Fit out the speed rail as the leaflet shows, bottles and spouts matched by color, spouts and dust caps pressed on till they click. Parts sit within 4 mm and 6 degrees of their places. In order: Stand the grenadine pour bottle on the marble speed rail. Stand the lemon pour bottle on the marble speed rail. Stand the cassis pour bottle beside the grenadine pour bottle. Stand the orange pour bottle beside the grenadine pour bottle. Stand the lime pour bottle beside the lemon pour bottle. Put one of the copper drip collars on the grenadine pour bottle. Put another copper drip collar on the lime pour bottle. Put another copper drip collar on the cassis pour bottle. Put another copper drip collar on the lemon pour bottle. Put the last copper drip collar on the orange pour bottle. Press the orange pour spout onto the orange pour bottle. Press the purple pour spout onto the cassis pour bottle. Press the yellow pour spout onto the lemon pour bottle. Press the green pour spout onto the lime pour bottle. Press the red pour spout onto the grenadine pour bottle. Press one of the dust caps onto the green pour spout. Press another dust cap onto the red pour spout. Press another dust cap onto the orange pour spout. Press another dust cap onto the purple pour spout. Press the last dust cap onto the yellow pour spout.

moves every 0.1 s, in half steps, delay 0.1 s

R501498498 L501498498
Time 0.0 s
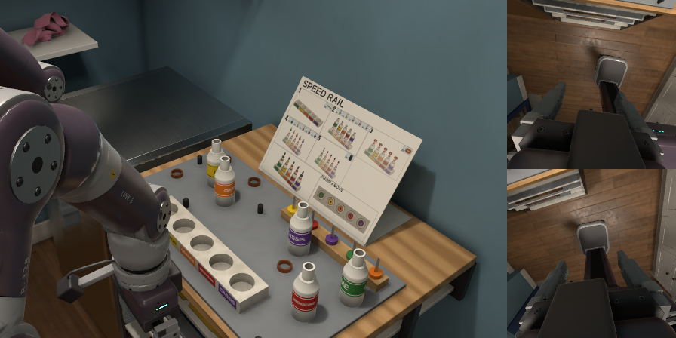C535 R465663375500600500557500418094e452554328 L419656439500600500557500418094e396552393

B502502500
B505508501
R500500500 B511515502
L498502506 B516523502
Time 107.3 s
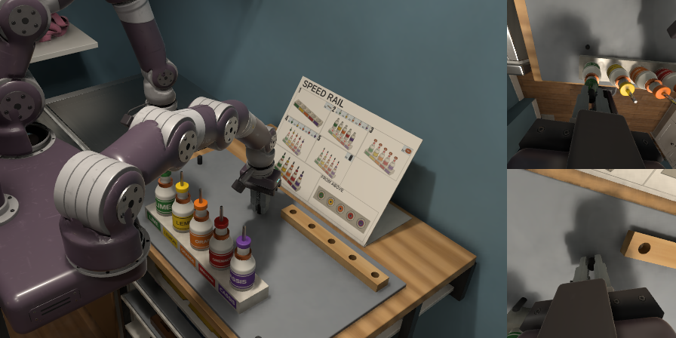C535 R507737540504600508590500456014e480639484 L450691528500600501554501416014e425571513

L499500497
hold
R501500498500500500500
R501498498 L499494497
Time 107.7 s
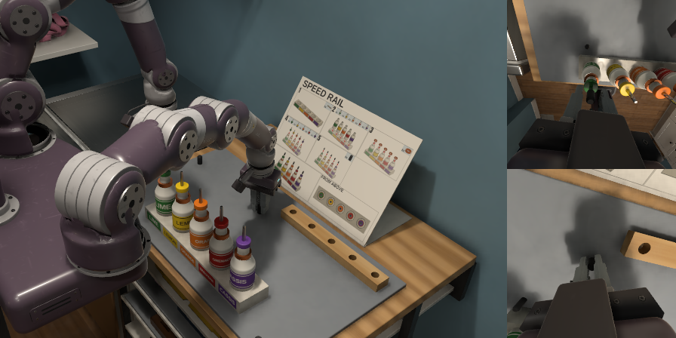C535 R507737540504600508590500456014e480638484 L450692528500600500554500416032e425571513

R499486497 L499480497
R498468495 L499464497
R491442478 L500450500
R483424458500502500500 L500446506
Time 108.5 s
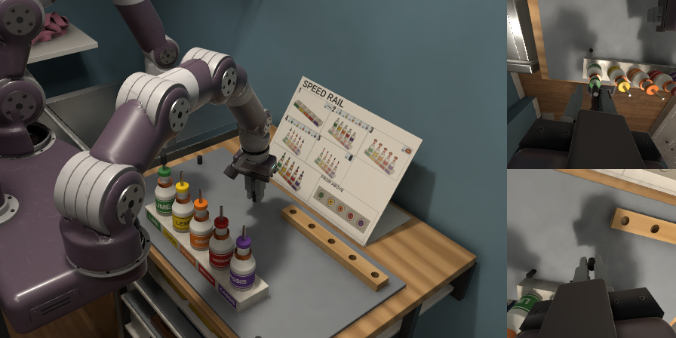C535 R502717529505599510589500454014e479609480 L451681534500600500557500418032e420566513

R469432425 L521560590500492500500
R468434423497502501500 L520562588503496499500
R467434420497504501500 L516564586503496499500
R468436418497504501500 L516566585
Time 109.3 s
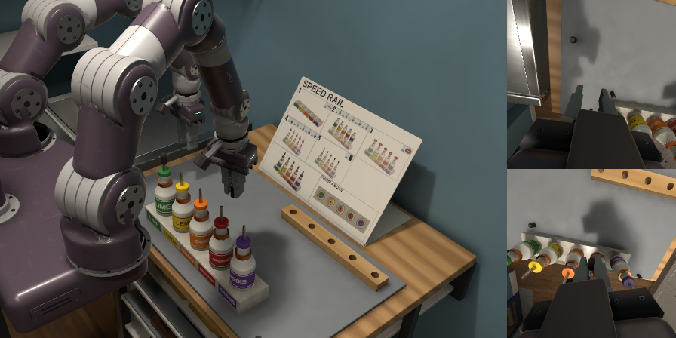C535 R490689496505599509587500451014e469573456 L460708573500600498563499422032e431597541

R480466450 L517566578
R487478470 L514560569
R495490485 L510544548
L506528530
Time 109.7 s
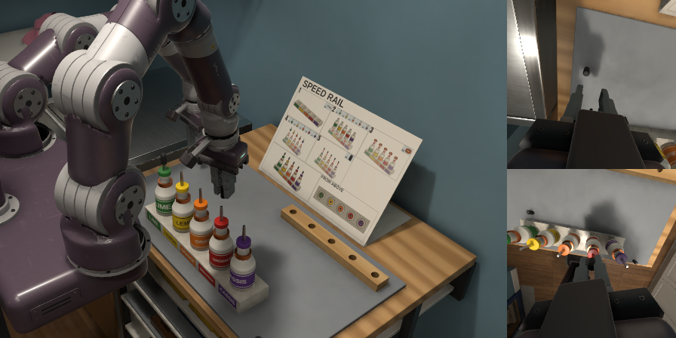C535 R486682486505600508586500449014e464566447 L464722590499600499562500421032e433619550

L503512514
hold
R499498497
hold
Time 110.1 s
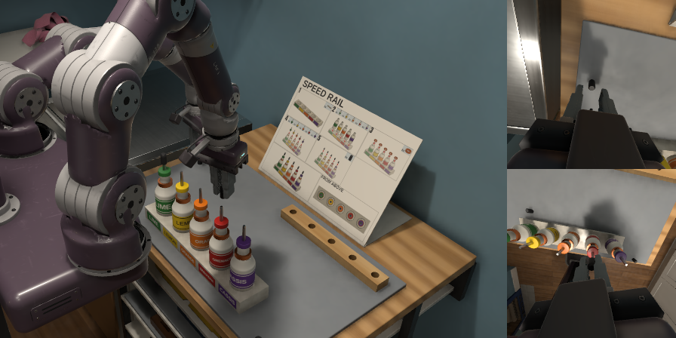C535 R486682485504600508586500449014e464566447 L465726594500600500562500421032e432625551

hold
hold
R498506495 L501510498
R494512492 L503522499
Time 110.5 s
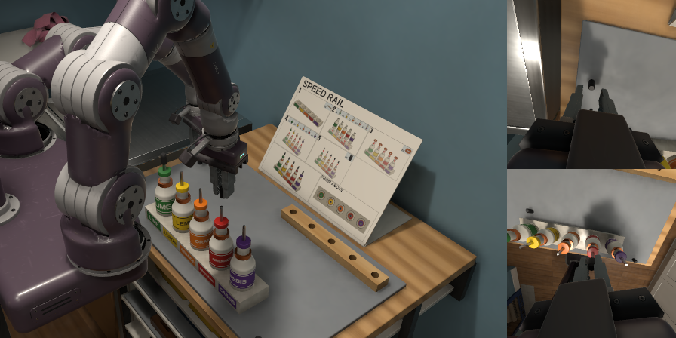C535 R486682485504600508586500449014e464566447 L465726594500600500562500421032e432625551

R495514490 L503532499
R495514490 L501536498
R496514492 L500530500
R498512495 L501518498501498498468
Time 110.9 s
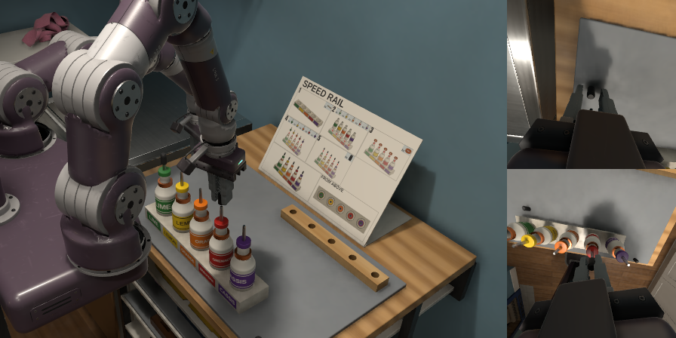C535 R485685484504600508586500449014e464567448 L466734595500600500562500421032e433632551

R499512497 L499506497
R499512497 L497500497500500500500
R499516497 L499498497
R501518498
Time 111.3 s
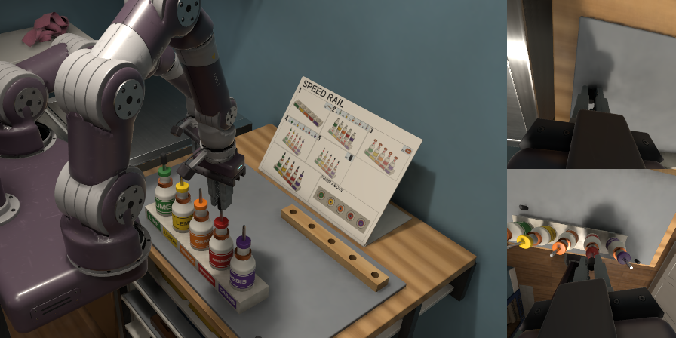C535 R485688484504600508586500449014e465569450 L466736595500600500562500422014e432635551

R501518498
R499518497
R499514497
R499514497
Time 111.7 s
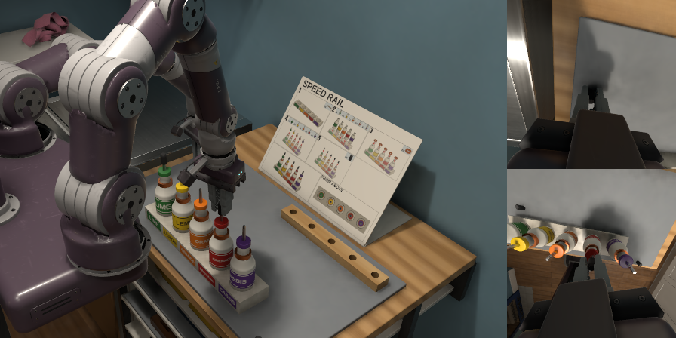C535 R485692484505600508586500449014e467571452 L466736595500600500562500422014e432635551

hold
hold
hold
hold
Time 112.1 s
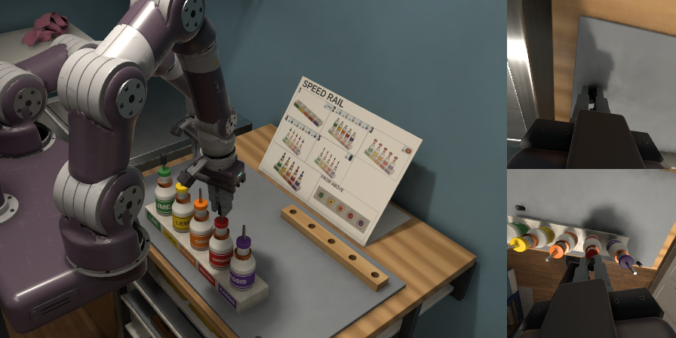C535 R485692484505600508586500449014e467572452 L466736594500600500562500422014e432636551

R498506495
R498500495500500500518
hold
hold
hold
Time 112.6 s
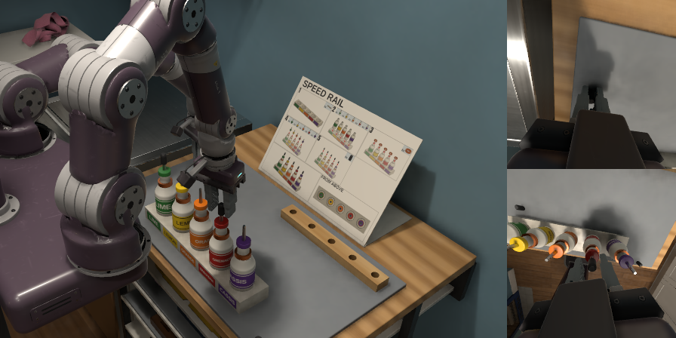C535 R485692484505600508586500449032e467572452 L466736595500600500562500422014e432636551

R499494497 L497496497
R499484497 L498482495
R500470494500502500500 L500464489
R506458477499506502500 L504444465500502500500
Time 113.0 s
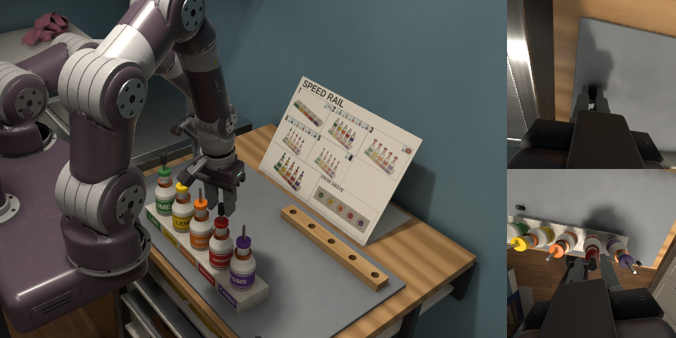C535 R485691484505600508586500449032e466571451 L466734595500600500562500422014e432634551

R516456457499512502500 L508432437500506500500
R525470430497522501500 L509430416500508500500
R534486412497530501500 L510436406499510502500
R535504408497534501500 L512440402497510501500
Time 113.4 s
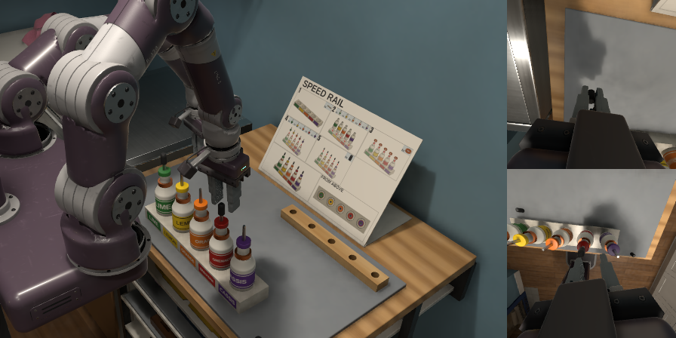C535 R488683475504600507581501441032e465565442 L467722583501600501560500420014e435614546

R534518412496536501500 L512444402497510501500
R532530416495536502500 L510448402497512501500
R531538420495534502500 L510448400497514501500
R528550421496534501500 L510448400497514501500
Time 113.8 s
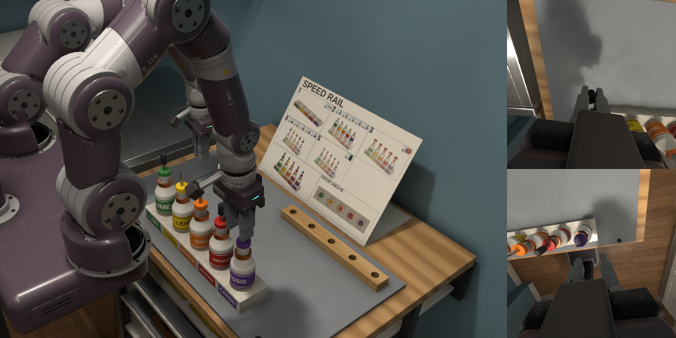C535 R496686457504600505563501422032e471565435 L470710562501600501553501415014e437597534

R527560425497534501500 L510450400497514501500
R524572432497532501500 L511452398497516501500
R521580442497528501500 L511452398497518501500
R515588452497522501500e562578486 L511454398497520501500e500476464
